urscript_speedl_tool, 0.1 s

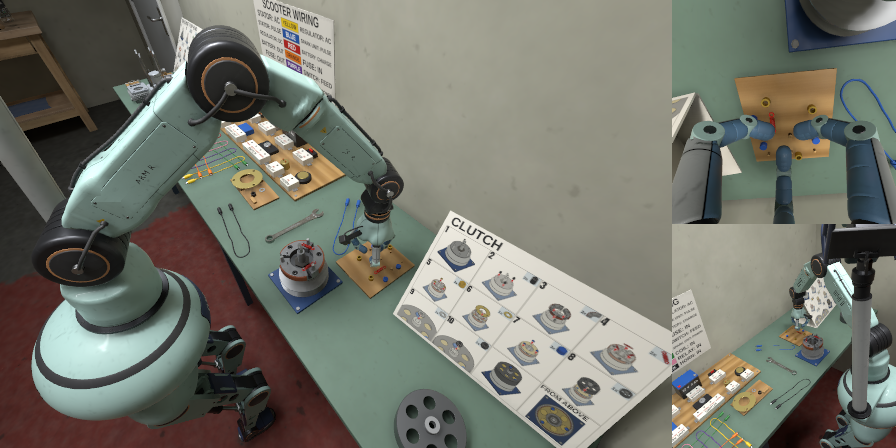R 85 662 507, -2 100 -1, -4 1 100, 24, tips 0 -20 132, 18 10 132, -17 10 132. Base. Camera 736, -1 73 68, 100 2 0

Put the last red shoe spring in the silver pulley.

speedl(in_tool([-0.077, -0.018, 0.073, 0.00, -0.03, -1.22]), a=5)
rq_move(212)
set_thumb([0.000, 0.000, 0.000])
set_index([0.000, 0.000, 0.000])
set_middle([0.000, 0.000, 0.000])
set_base([0.000, 0.000, 0.00])
